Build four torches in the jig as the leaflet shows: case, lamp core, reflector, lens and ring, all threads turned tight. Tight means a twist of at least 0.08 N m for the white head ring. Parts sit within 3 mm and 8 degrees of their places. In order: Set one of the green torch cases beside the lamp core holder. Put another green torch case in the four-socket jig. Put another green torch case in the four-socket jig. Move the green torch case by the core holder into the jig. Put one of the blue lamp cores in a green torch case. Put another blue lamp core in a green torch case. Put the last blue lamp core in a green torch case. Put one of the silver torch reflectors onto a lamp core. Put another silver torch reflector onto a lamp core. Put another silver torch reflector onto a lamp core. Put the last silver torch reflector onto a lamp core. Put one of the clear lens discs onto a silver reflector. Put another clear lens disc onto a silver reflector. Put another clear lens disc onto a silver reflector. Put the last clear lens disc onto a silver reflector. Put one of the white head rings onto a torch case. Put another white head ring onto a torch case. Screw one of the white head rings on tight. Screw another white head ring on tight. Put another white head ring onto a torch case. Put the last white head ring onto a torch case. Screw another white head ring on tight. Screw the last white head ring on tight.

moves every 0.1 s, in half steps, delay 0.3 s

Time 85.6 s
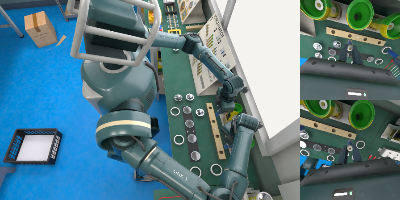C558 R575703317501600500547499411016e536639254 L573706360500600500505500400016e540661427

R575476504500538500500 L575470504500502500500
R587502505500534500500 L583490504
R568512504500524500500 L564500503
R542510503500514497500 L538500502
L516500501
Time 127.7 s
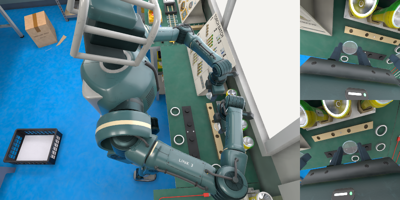C558 R575705338500600501505501400045e545641270 L573705382500600500505500400046e534662445

R561510504 L561510504
R535508502 L537508504
R514506500 L516504501501500498500
L504502501
hold
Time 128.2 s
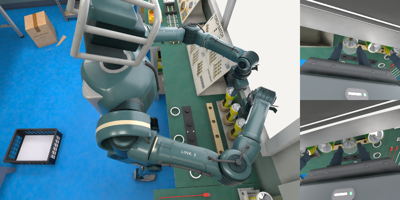C558 R593703339499600500505500400045e548640280 L591703383499600500505500400046e539657436

hold
hold
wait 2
R500508500 L500508500
R499514502 L501516498
R499516502 L501518498
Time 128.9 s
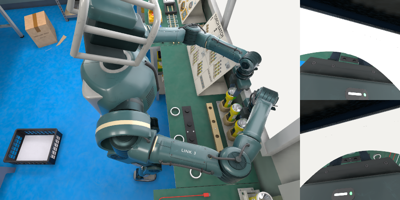C558 R594703339500600500505500400045e548641280 L592704383500600500505500400046e539657435

R502514501 L498514499
R500510500 L498508499
R500504500500500500506 L500504500500500500506
hold
hold
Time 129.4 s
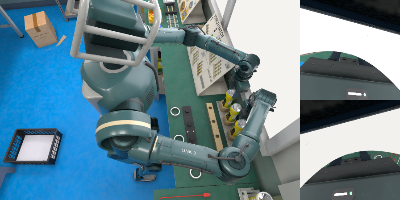C558 R594706339500600500505500400046e548642281 L592707382500600500505500400046e539659435

hold
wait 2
R495492497500502500500 L494494501
R485484487500506500516 L483486500500500500516
R461480468500514497500 L455486498500500497500e490500532
R436484445499522494500 L426498497501500496500e480510547
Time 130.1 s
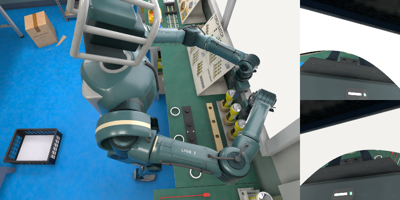C558 R593705338500600500504500400052e548642280 L591706383500600500505500400052e539659435

R417492427497528493500 L403522496502500494500
R407504420497534493500 L394544494500500493500
R409524421497536493500 L393560493500500493500
R412546426496534495500e447508426 L393564493500500493500
R419568431496534495500 L393564493500500493500
